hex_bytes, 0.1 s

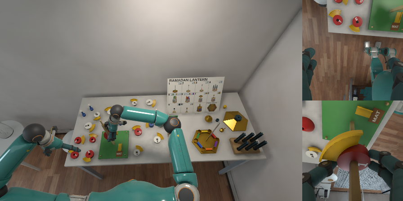R -274 917 388, -37 92 -15, 36 0 -93, 52, tips 0 -34 145, 12 34 146, -12 35 146. L -457 794 243, 0 100 0, 100 0 6, 126, tips 0 75 145, 12 -74 147, -12 -74 147. Base. Camera 1112, -1 82 57, 100 1 0

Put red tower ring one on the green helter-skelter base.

86D80A8F7800800800B58800800800800800800800800800800800800800800800000800800800800800800800800800800800800
